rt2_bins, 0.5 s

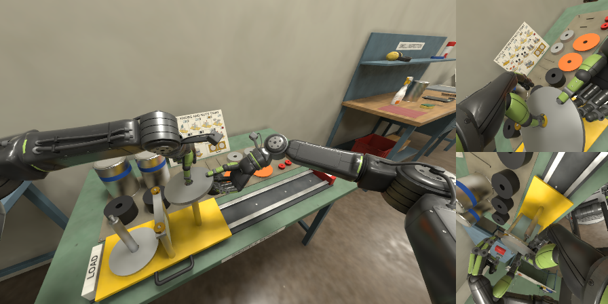R 456 56 288, -28 96 8, 2 8 -100, 4, tips 16 35 125, 21 55 127, 4 54 125, -13 51 121, -27 50 109. L 483 122 298, 4 1 -100, -100 -8 -5, 73, tips 15 -3 124, 23 -91 126, 7 -91 126, -10 -41 66, -22 -39 59. Base. Head 0 34. Camera 113 1 621, 82 0 -57, 0 -100 0

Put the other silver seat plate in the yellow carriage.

0 128 127 128 128 128 128 255 127 128 128 128 127 127 128 129 128 128 128 128 128 128 128 127 151 161 123 132 102 62 128 128 128 128 128 128 128 128 128 128 128 128 128 128 128 128 128 128 128 128
